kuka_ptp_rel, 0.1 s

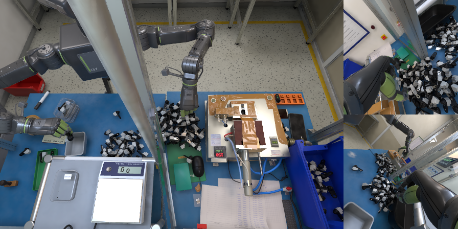R joints 92 73 -79 112 135 -54 -64, 421 -179 226, 26 36 -90, -2 93 37, 0, tips 15 39 124, 16 56 126, 6 45 64, -10 42 57, -22 42 52. L joints 110 82 -90 115 92 -73 21, 428 338 209, -6 -5 -100, -97 25 4, 40, tips 15 -9 116, 15 -85 118, 6 -43 74, -10 -40 66, -21 -39 60. Torso joints 444. Base. Camera 800 220 1014, -41 7 -91, 23 97 -3

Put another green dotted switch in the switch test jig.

R: PTP_REL {A1 1.60, A2 -0.18, A3 -1.77, A4 0.09, A5 0.21, A6 1.34, A7 1.33}
L: PTP_REL {A1 -0.05, A2 0.03, A3 -0.04, A4 0.04, A5 -0.04, A6 0.07, A7 0.01}
L: GRIP(40.9)
